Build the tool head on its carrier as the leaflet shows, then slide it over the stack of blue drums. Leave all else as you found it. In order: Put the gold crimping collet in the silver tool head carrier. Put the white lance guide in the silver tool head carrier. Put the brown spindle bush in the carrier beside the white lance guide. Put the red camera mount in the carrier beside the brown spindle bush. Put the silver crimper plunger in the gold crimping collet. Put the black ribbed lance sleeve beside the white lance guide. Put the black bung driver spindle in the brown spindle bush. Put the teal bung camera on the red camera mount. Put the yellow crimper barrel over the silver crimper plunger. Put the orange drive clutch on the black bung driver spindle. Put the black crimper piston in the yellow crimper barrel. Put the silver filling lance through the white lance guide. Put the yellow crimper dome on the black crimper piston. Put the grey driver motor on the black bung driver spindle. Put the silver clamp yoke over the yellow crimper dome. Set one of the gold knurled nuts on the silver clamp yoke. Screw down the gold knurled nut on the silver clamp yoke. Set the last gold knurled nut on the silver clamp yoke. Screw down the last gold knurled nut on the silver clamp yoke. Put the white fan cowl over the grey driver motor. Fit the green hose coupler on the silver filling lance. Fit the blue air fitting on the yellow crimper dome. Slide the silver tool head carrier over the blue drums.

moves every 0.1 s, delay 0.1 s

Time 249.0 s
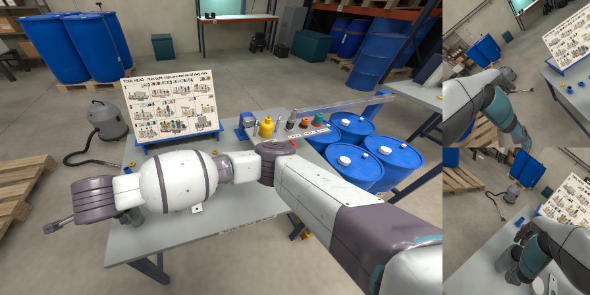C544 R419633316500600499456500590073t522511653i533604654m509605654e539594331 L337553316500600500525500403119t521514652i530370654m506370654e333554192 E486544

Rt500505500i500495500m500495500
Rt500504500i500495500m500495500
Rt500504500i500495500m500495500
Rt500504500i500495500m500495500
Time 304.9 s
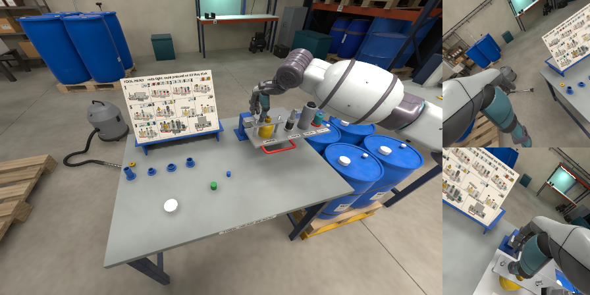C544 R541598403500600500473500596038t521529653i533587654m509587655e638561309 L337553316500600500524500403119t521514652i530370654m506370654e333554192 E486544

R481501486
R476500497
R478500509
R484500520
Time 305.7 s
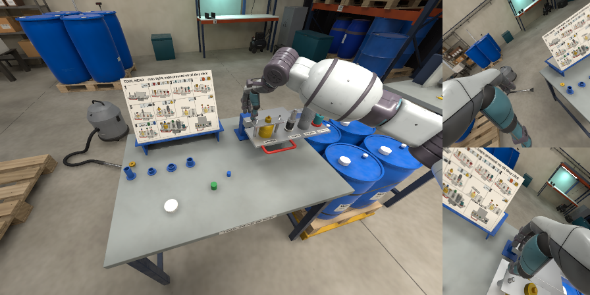C544 R533597408500600499473501596038t521529653i533587654m509587655e631563315 L337554316500600500525500403119t521514652i530370654m506370654e333554192 E486544

R524499488
R515500478
R502500475
R490500478
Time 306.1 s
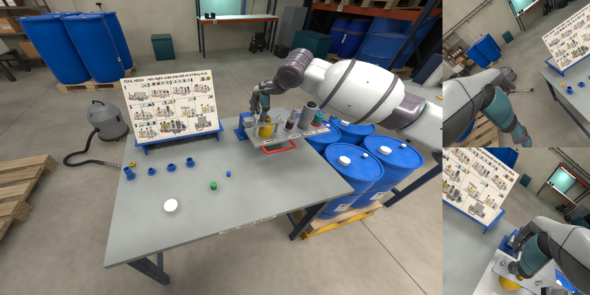C544 R541597402500600500473500596038t521529653i533587654m509587655e638561309 L337553316500600500524500403119t521514652i530370654m506370654e333554192 E486544

R481500487
R476501498
R478501509e483502516
R484500519
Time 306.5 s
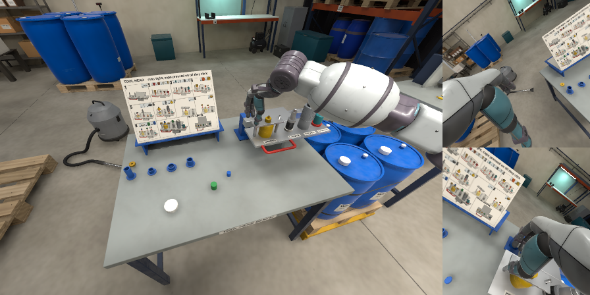C544 R533597398500600500473500596038t521529653i533587654m509587655e637562310 L337553316500600500525500403119t521514652i530370654m506370654e333554192 E486544

R495499524
R509501525
R519500517
R526499502
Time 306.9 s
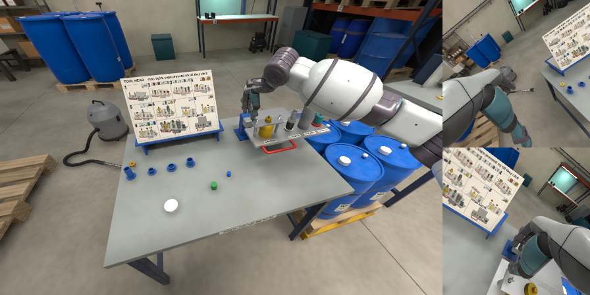C544 R534598408500600499473501596038t521529653i533587654m509587655e632563314 L337554316500600500525500403119t521514652i530370654m506370654e333554192 E486544

R524499488
R515499478
R502500475
R490501478e506497495
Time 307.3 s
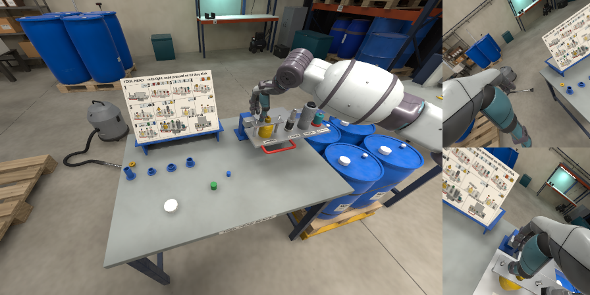C544 R541597401500600500473500596038t521529653i533587654m509587655e639562307 L337553316500600500524500403119t521514652i530370654m506370654e333554192 E486544

R487501485
hold
R499500499
hold
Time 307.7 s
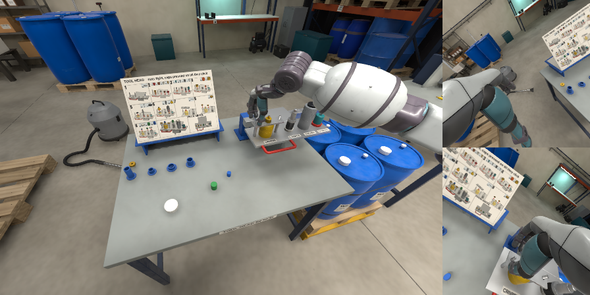C544 R538597397500600500473500596038t521529653i533587654m509587655e640561307 L337554316500600500525500403119t521514652i530370654m506370654e333554192 E486544

hold
hold
hold
R501499497
R502499493500497500500
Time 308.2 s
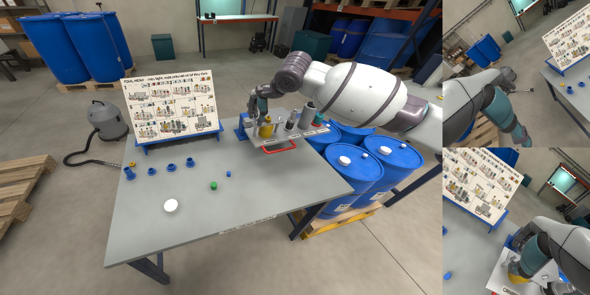C544 R538597397500600500473500596038t521529653i533587654m509587655e640561307 L337554316500600500525500403119t521514652i530370654m506370654e333554192 E486544

R502500494500484500500e510491492
R501500498500469500500e510490492
R501499501500462501500
R500500501500461501500
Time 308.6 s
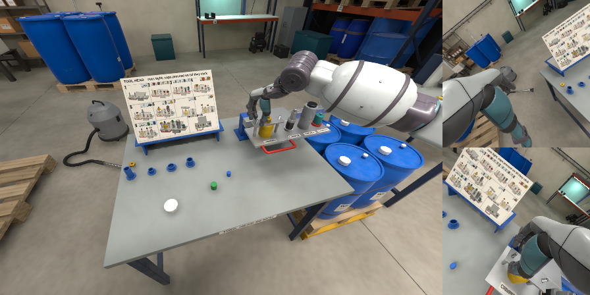C544 R538597395501600500451501587038t521529653i533587654m509587655e643558305 L337553316500600500525500403119t521514652i530370654m506370654e333554192 E486544

R500500501500462501500
R499500501500473501500
R500500501499488501500
R500500500
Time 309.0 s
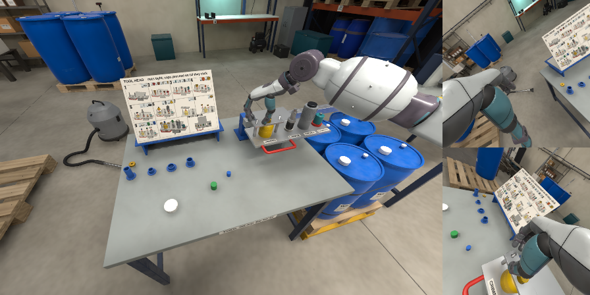C544 R538597395501600501414500551038t521529653i533587654m509587655e641559306 L337553316500600500525500403119t521514652i530370654m506370654e333554192 E486544

hold
Rt500501500m500499500
Rt500504500i500497500m500495500
Rt500505500i500496500
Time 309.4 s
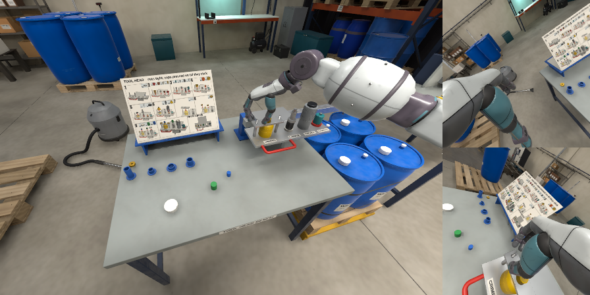C544 R538597395500600500414500550037t522529653i533587654m509587655e641559306 L337553316500600500525500403119t521514652i530370654m506370654e333554192 E486544

Rt500505500i500496500m500494500
Rt500504500i500496500m500494500
Rt500504500i500496500m500494500
Rt500504500i500496500m500494500
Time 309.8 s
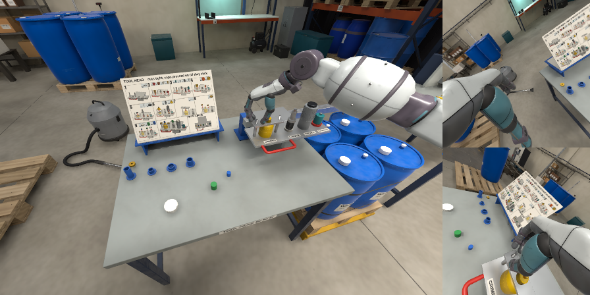C544 R538597395500600500414500550023t522536653i533581654m509578655e641559306 L337553316500600500525500403119t521514652i530370654m506370654e333554192 E486544

Rt500504500i500496500m500494500
Rt500504500i500496500m500494500
Rt499505500i500496500m500494500
Rt499505500i500496500m500494500
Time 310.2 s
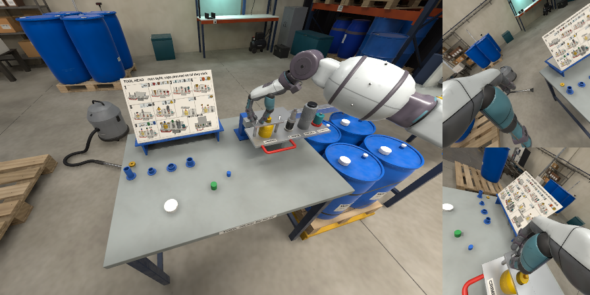C544 R538597395500600500414500550014t522540653i533577654m509571655e641559306 L337553316500600500525500403119t521514652i530370654m506370654e333554192 E486544

Rt500505500i500495500m500494500
Rt500505500i500495500
Rt500505500i500495500
Rt500503500i500495500
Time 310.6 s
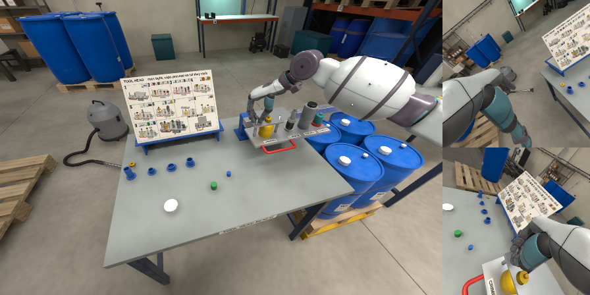C544 R538597395500600500414500550002t521546654i533571655m509565655e641559306 L337553316500600500525500403119t521514652i530370654m506370654e333554192 E486544

Rt500500499i500495500
Rt500504499i500499500m500498499
Rt501515495i499495497m499493496
Rt502522492i498493496m499490495
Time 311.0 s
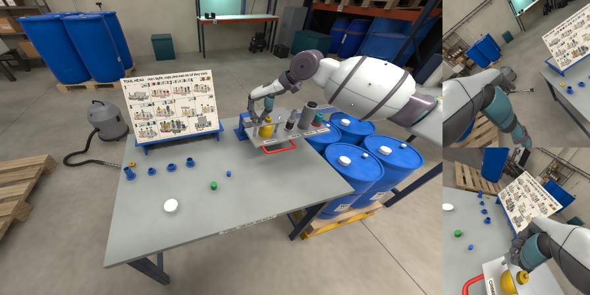C544 R538597395500600500414500550000t521547653i534567655m509563654e641559306 L337553316500600500525500403119t521514652i530370654m506370654e333554192 E486544

Rt502519493m499493496
Rt502513496i499498499m500499499
Rt501497499i501509501m501511501
Rt500482501i500512501m501523503
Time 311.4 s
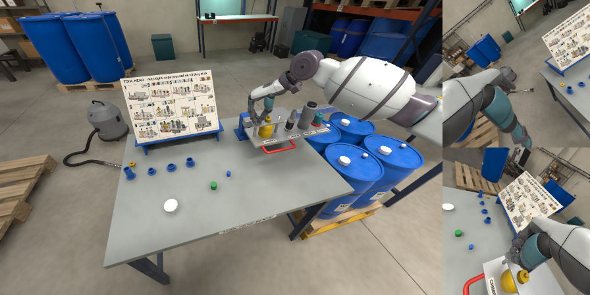C544 R538597395500600500414500550000t521549653i533566653m509562653e641559306 L337553316500600500525500403119t521514652i530370654m506370654e333554192 E486544

Rt500479501i502519501m500518501
Rt500483501i500515501m499516501
Rt500493500m499508500
Ri499503500
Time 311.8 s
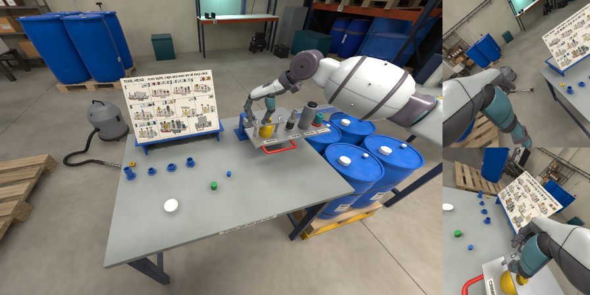C544 R538597395500600500414500550036t521529654i534586655m509584655e641559306 L337553316500600500525500403119t521514652i530370654m506370654e333554192 E486544

hold
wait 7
R500499500
R500499500500511500500
R500500500500527500500
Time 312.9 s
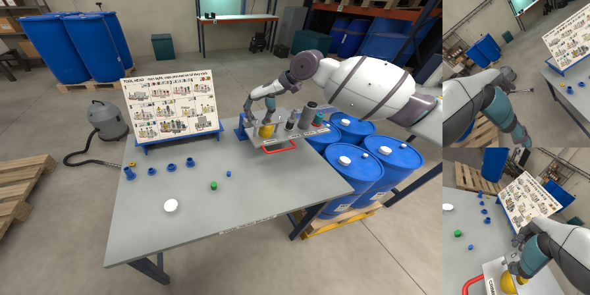C544 R538597395500600500415500552039t521528653i533587655m509587655e642559306 L337553316500600500525500403119t521514652i530370654m506370654e333554192 E486544

R500500499500536500500e504505494
R499499499500540500500e494524499
R499500500501543499500e483540505
R500501501501532499500e483534506
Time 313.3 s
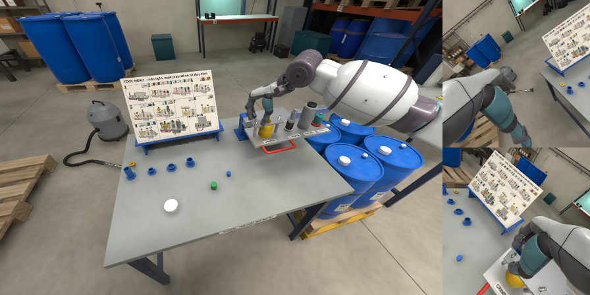C544 R538597395500600499446501584039t521528653i533587655m509587655e642563305 L337553316500600500524500403119t521514652i530370654m506370654e333554192 E486544

R500500501501515499500
R500499500
hold
hold
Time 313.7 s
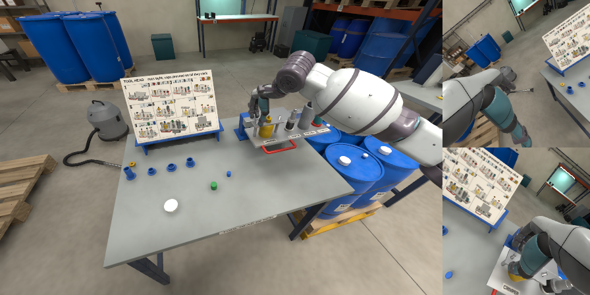C544 R538597395500600500473500596039t521528653i533587655m509587655e637572306 L337554316500600500525500403119t521514652i530370654m506370654e333554192 E486544

hold
hold
hold
hold
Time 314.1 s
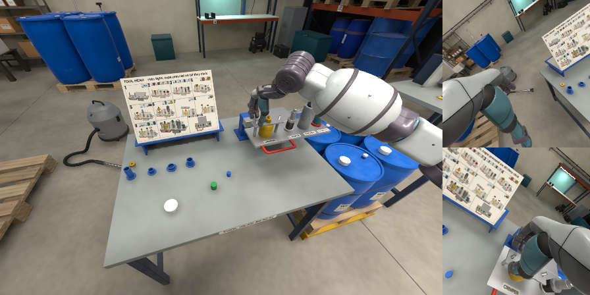C544 R538597395500600500473500596039t521528653i533587655m509587655e637572306 L337554316500600500525500403119t521514652i530370654m506370654e333554192 E486544

R500500500500497500500
R500500500500482500500e508492495
R500500500500466500500
R501499500500459501500
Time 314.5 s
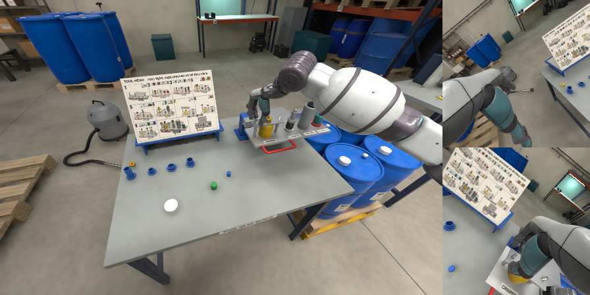C544 R538597395501600500456500590039t521528653i533587655m509587655e638570305 L337554316500600500525500403119t521514652i530370654m506370654e333554192 E486544

R501499500500458502500
R501499501500462502500
R500499501500477501500
hold
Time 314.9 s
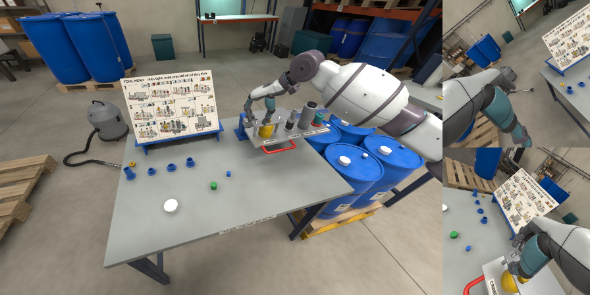C544 R538597395500600501415500552039t521528653i533587655m509587655e639569305 L337553316500600500525500403119t521514652i530370654m506370654e333554192 E486544

hold
R500499500
Rt500504500i500498500m500497500
Rt500507500i500495500m500494500
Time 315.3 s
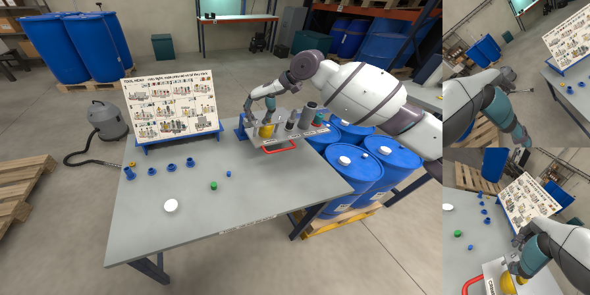C544 R538597395500600501414500550038t521529653i533587655m509587655e638570306 L337553316500600500525500403119t521514652i530370654m506370654e333554192 E486544

hold
Rt500505500i500495500m500494500
Rt500504500i500495500m500494500
Rt500505500i500495500m500494500
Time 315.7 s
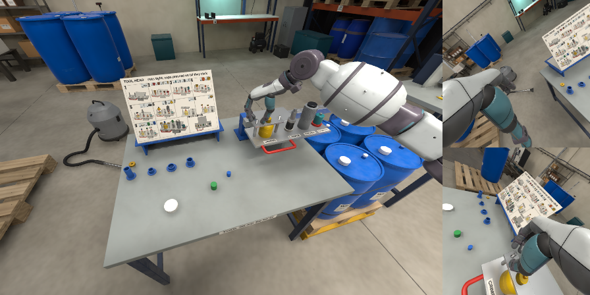C544 R538597395500600500414500550025t522536654i533581655m509580655e638570306 L337553316500600500525500403119t521514652i530370654m506370654e333554192 E486544

Rt500505500i500495500m500494500
Rt500505500i500495500m500494500
Rt500505500i500495500m500494500
Rt500505500i500494500m500494500
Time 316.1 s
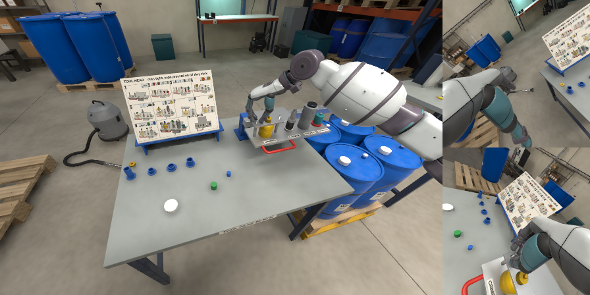C544 R538597395500600500414500550012t522542654i533575655m509572655e638570306 L337553316500600500525500403119t521514652i530370654m506370654e333554192 E486544

Rt499505500i500494500m500494500
Rt499505500i500494500m500495500
Ri500494500
Rt500505498i500498499m500498498
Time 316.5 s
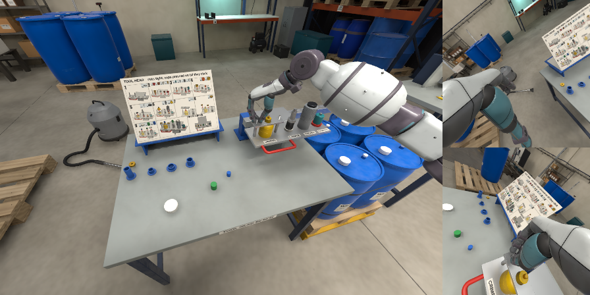C544 R538597395500600500414500550000t521546654i533568655m509565655e638570306 L337553316500600500525500403119t521514652i530370654m506370654e333554192 E486544

Rt502514494i499495497m500494496
Rt503525490i498491495m499490494
Rt504529488i497488495m499489494
Rt503526488i497490495m499492495
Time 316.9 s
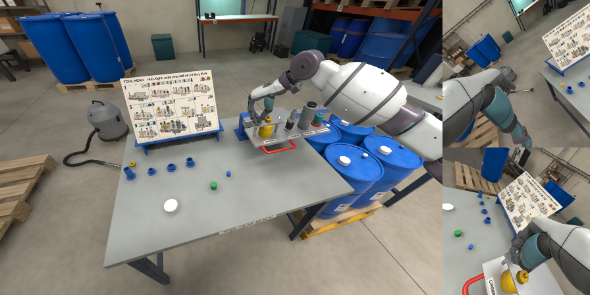C544 R538597395500600500414500550000t521550652i533565653m509561652e638570306 L337553316500600500525500403119t521514652i530370654m506370654e333554192 E486544

Rt502513494i499499498m500502499
Rt501490500i501514502m501518503
Rt500477502i501519502m501525504
Rt500475502i501517502m500518502
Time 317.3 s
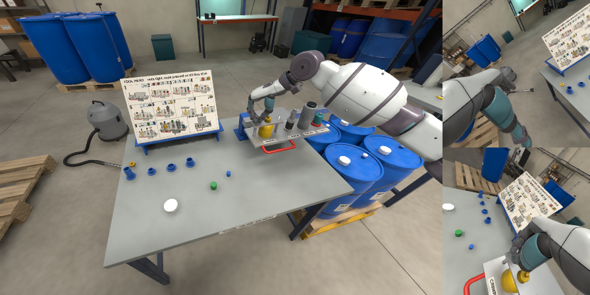C544 R538597395500600500414500550011t522543652i533574654m510574653e638570306 L337553316500600500525500403119t521514652i530370654m506370654e333554192 E486544

Rt500484501i500514501m499514501
Rt500495500i500508501
Rt500501500i500504500m500504501
hold
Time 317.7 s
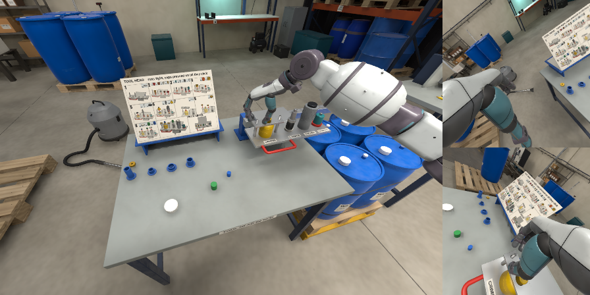C544 R538597395500600500414500550039t521528653i533587655m509587654e638570306 L337553316500600500525500403119t521514652i530370654m506370654e333554192 E486544

hold
hold
hold
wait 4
R500499500499504500500
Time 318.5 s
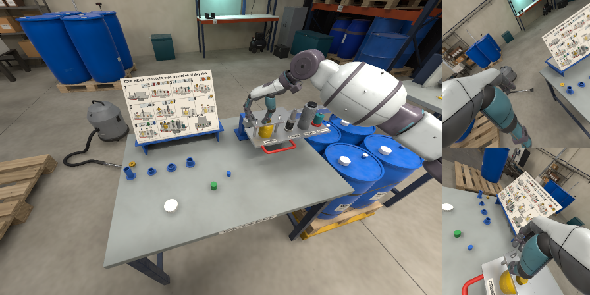C544 R538597395500600500414500550038t521529653i533587654m509587654e638570306 L337553316500600500525500403119t521514652i530370654m506370654e333554192 E486544

R500500500499519500500
R500500500500533500500e501514493
R499500499501542499500e487538496
R499501499500548499500e475548502
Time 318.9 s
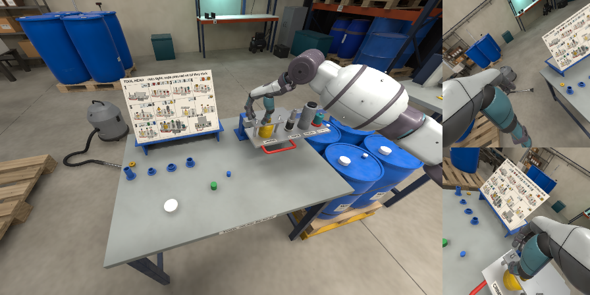C544 R538597395500600499442500581038t521529653i533587654m509587654e637577305 L337553316500600500524500403119t521514652i530370654m506370654e333554192 E486544

R500501500501538500500
R499500501501518499500e489513504
hold
hold
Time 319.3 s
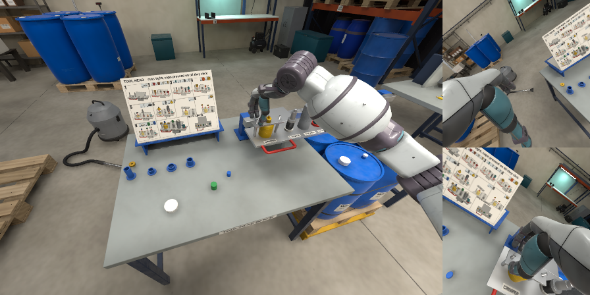C544 R538596395499600500473500596038t521529653i534587654m509587654e632585305 L337554316500600500525500403119t521514652i530370654m506370654e333554192 E486544

hold
hold
hold
R500500500
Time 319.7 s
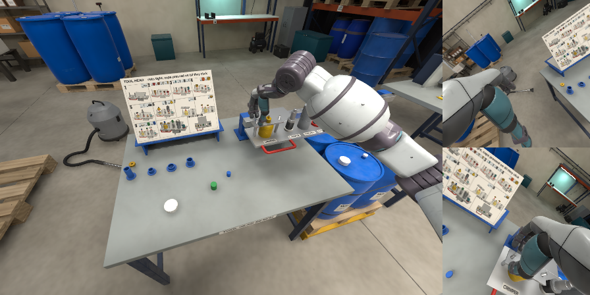C544 R538597395500600500473500596038t521529653i534587654m509587654e631585306 L337553316500600500525500403119t521514652i530370654m506370654e333554192 E486544

hold
hold
R500500500500496500500
R500500500500479500500
R500501500500462500500e513487494
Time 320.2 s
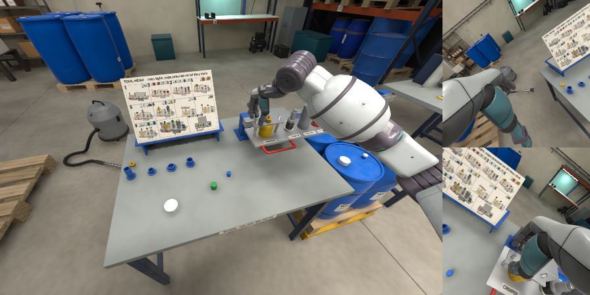C544 R538597395500600500467500594038t521529653i533587654m509587654e631585306 L337553316500600500525500403119t521514652i530370654m506370654e333554192 E486544

R501500500500455501500
R502499501500455501500
R500499501500467501500
R499499501500485502500
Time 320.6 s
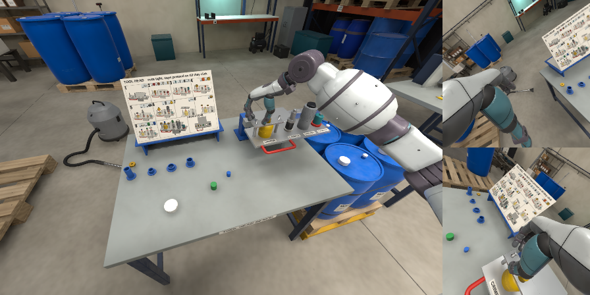C544 R538597395501600501415500553038t521529653i534587654m509587654e633581306 L337554316500600500525500403119t521514652i530370654m506370654e333554192 E486544

R499500500499496501500
hold
Rt500501500i500501500
R501500500t500504500i500497500m500496500
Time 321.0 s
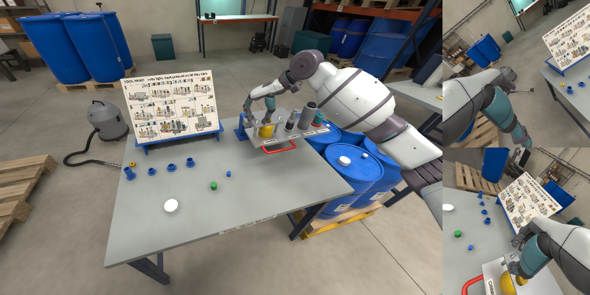C544 R538597395500600500413500550038t521529653i534587654m509587654e632581307 L337554316500600500525500403119t521514652i530370654m506370654e333554192 E486544

Rt500505500i500496500m500495500
Rt500505500m500495500
Rt500504500i500496500m500495500
Rt500503500i500496500m500495500
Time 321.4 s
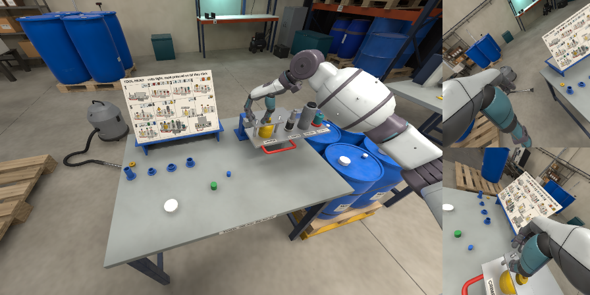C544 R538597395500600500414500550027t522535653i534583654m509581655e633581306 L337554316500600500525500403119t521514652i530370654m506370654e333554192 E486544

Rt500503500i500496500m500495500
Rt500504500i500496500m500495500
Rt500504500i500496500m500495500
Rt500504500i500496500m500495500
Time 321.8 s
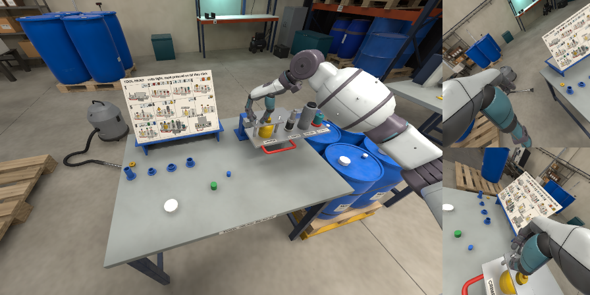C544 R538597395500600500414500550017t522539653i534578654m509574655e633581306 L337554316500600500525500403119t521514652i530370654m506370654e333554192 E486544

Rt500504500i500496500m500495500
Rt499504500i500496500m500495500
Rt499504500i500496500m500495500
Rt500504500i500496500m500495500
